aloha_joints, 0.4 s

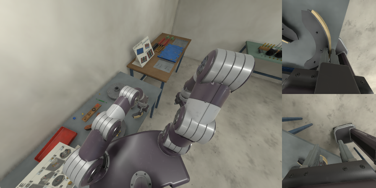R joints 40 3 21 128 0 27 -125, 262 -361 311, 0 0 -100, -100 8 0, 54. L joints -44 70 6 77 0 26 0, 398 -139 81, 1 -1 -100, -70 -71 0, 9. Torso joints 909. Base. Camera 14 -21 916, 57 -14 -81, -25 -97 0
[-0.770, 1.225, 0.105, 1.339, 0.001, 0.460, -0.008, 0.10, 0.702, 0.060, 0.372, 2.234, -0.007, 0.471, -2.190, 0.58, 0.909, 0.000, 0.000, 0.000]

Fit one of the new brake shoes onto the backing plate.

[-0.768, 1.212, 0.105, 1.349, -0.001, 0.468, 0.000, 0.00, 0.702, 0.060, 0.373, 2.234, -0.007, 0.470, -2.190, 0.58, 0.909, 0.000, 0.000, 0.000]
